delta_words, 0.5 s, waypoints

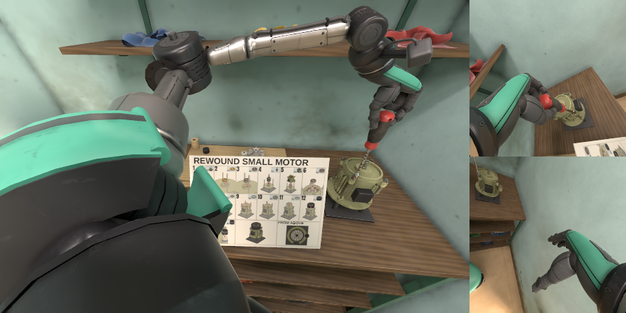R 420 104 -261, 0 100 0, 76 0 66, 96, tips 15 -12 123, 21 106 124, 4 106 125, -13 107 122, -28 104 102. L 352 192 361, 14 99 2, -99 14 -8, 14, tips 16 -26 124, 16 -66 125, 7 -45 63, -10 -43 56, -22 -42 51. Base. Head 57 39. Camera 586, 0 63 77, 100 1 0

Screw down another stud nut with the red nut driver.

R away 1 L away 1 tipnear 8 ccw 60 tipright 6 close 14t504462484i506537482m500500500r500500501l501501501 B500500500 E500500
